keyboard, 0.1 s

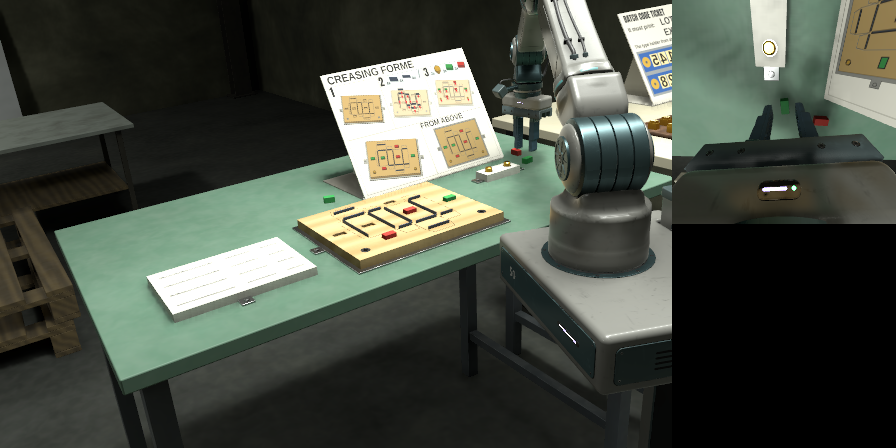R 416 469 1533, -1 100 -1, -59 0 81, 32. Base. Camera 517, -4 38 92, 100 10 0

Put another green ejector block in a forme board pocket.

> f1 w1
